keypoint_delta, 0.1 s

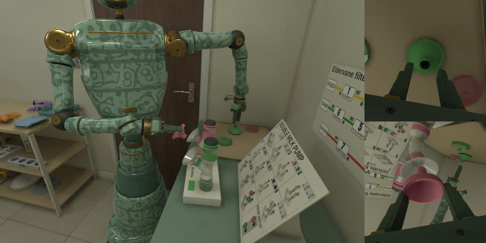R -23 363 727, 92 24 30, -38 53 75, 57. L 351 478 1098, -2 100 1, 69 1 72, 38. Base. Camera 1366, 0 40 91, 100 0 0

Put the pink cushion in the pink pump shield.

R506496503497503503501498497 L500500500 B500500500
